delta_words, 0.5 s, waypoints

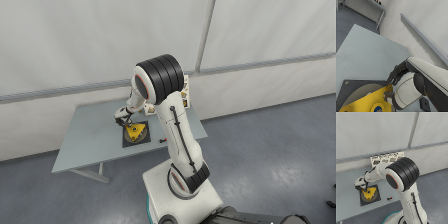R -321 730 476, 0 100 0, -95 0 31, 32, tips 26 40 176, 34 93 177, 9 94 178, -14 60 85, -31 56 77. Camera 804, 0 77 64, 100 0 0

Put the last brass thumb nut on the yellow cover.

R left 1 up 39 near 1 tipaway 0 open 2t495498501i500501501m500500500r500496508l501500505
